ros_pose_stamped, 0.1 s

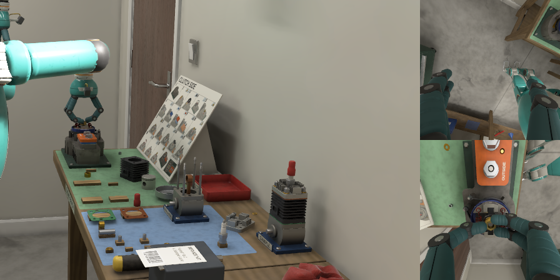R 464 104 110, 1 0 -100, -96 29 -1, 7, tips 0 -13 129, 12 9 131, -12 13 131. L 308 406 303, 0 0 -100, 0 -100 0, 126, tips 0 75 145, 12 -74 147, -12 -74 147. Base. Camera -515 -1712 544, 63 75 -22, 77 -63 6
right_pose: {position: {x: 0.4641, y: 0.1042, z: 0.1102}, orientation: {x: -0.596, y: 0.803, z: -0.005, w: 0.004}}
right_gripper: {position: 0.0075}
right_thumb: {thumb_x: 0.0000, thumb_y: -0.0134, thumb_z: 0.1293}
right_index: {index_x: 0.0115, index_y: 0.0091, index_z: 0.1307}
right_middle: {middle_x: -0.0115, middle_y: 0.0134, middle_z: 0.1310}
left_pose: {position: {x: 0.3080, y: 0.4064, z: 0.3033}, orientation: {x: -1.000, y: 0.000, z: 0.000, w: 0.000}}
left_gripper: {position: 0.1261}
left_thumb: {thumb_x: 0.0000, thumb_y: 0.0751, thumb_z: 0.1454}
left_index: {index_x: 0.0115, index_y: -0.0741, index_z: 0.1465}
left_middle: {middle_x: -0.0115, middle_y: -0.0741, middle_z: 0.1465}
base: {forward: 0.0000, left: 0.0000, turn_left: 0.000}

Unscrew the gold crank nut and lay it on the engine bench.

right_pose: {position: {x: 0.4649, y: 0.1061, z: 0.1092}, orientation: {x: -0.777, y: 0.629, z: -0.008, w: 0.004}}
right_gripper: {position: 0.0000}
right_thumb: {thumb_x: 0.0000, thumb_y: -0.0018, thumb_z: 0.1220}
right_index: {index_x: 0.0115, index_y: -0.0002, index_z: 0.1250}
right_middle: {middle_x: -0.0115, middle_y: 0.0011, middle_z: 0.1239}
left_pose: {position: {x: 0.3084, y: 0.4069, z: 0.3031}, orientation: {x: -1.000, y: 0.000, z: 0.000, w: 0.000}}
base: {forward: -0.0002, left: 0.0001, turn_left: 0.000}
